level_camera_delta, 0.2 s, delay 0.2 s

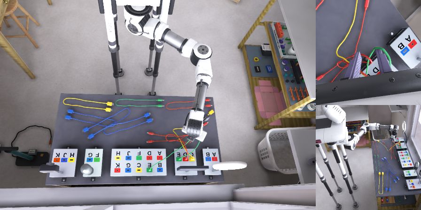R 298 1059 290, 25 96 12, 85 -16 -50, 34. Base. Camera 1980, 9 92 39, 99 -10 0

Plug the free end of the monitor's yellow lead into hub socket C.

R494463495500500500500 B500500500
